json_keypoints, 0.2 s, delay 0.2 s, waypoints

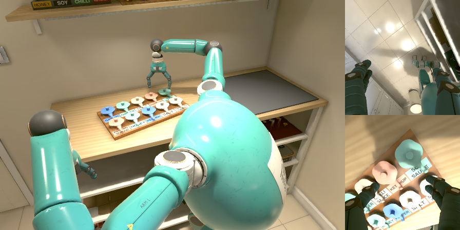R 436 -475 971, 1 2 -100, -96 -28 -1, 98, tips 0 -59 146, 12 57 147, -12 57 147. L 323 359 1056, 1 0 -100, 0 -100 0, 126, tips 0 75 145, 12 -74 147, -12 -74 147. Base. Camera -83 639 1578, 31 -77 -56, -94 -35 -4
{"right": {"points": [435.6, -477.1, 1091.4, 493.0, -457.8, 972.1, 379.5, -491.5, 970.8], "thumb": [0.0, -58.5, 145.6], "index": [11.5, 57.0, 146.9], "middle": [-11.5, 56.8, 146.9]}, "left": {"points": [322.2, 358.5, 1175.7, 323.1, 285.8, 1055.5, 322.8, 431.9, 1055.9], "thumb": [0.0, 75.1, 145.4], "index": [11.5, -74.1, 146.5], "middle": [-11.5, -74.1, 146.5]}, "base": [0.0, 0.0, 0.000]}

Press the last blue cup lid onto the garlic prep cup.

{"right": {"points": [438.4, -537.2, 1075.9, 494.6, -517.8, 956.0, 381.5, -553.6, 955.9], "thumb": [0.0, -58.7, 145.3], "index": [11.5, 57.4, 146.8], "middle": [-11.5, 56.7, 146.8]}, "left": {"points": [323.5, 359.1, 1175.4, 323.7, 285.9, 1055.5, 323.4, 432.0, 1055.3]}, "base": [-0.4, -0.2, 0.000]}
